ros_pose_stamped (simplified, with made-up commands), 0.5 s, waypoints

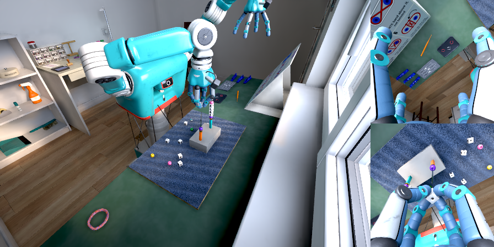R 510 -248 214, 0 1 -100, -98 -20 0, 9, tips 0 -11 123, 11 0 123, 0 12 123, -11 0 123. L 521 162 369, 0 0 -100, 0 -100 0, 126, tips 0 73 123, 73 0 123, 0 -73 123, -73 0 123. Base. Camera 767 -691 514, -48 64 -60, 82 57 -5
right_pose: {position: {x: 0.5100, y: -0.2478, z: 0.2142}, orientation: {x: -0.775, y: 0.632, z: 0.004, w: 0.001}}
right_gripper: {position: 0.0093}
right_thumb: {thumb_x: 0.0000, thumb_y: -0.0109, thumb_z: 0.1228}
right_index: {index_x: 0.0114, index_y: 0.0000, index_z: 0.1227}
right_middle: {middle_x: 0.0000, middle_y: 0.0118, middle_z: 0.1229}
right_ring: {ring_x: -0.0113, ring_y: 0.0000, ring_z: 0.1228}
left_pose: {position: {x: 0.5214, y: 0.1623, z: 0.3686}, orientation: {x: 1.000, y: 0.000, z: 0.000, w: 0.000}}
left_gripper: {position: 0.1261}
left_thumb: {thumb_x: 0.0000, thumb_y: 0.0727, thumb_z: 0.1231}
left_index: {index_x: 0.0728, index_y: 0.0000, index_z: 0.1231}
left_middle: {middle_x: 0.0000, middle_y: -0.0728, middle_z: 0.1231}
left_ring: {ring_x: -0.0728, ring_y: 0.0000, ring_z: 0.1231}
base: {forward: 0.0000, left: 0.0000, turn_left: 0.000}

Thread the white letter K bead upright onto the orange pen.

right_pose: {position: {x: 0.5128, y: -0.2519, z: 0.1892}, orientation: {x: -0.781, y: 0.625, z: 0.002, w: -0.001}}
right_gripper: {position: 0.0000}
right_thumb: {thumb_x: 0.0000, thumb_y: -0.0031, thumb_z: 0.1183}
right_index: {index_x: 0.0004, index_y: 0.0000, index_z: 0.1166}
right_middle: {middle_x: 0.0000, middle_y: -0.0003, middle_z: 0.1167}
right_ring: {ring_x: 0.0000, ring_y: 0.0000, ring_z: 0.1168}
left_pose: {position: {x: 0.5215, y: 0.1626, z: 0.3685}, orientation: {x: 1.000, y: 0.000, z: 0.000, w: 0.000}}
base: {forward: 0.0003, left: 0.0000, turn_left: 0.000}
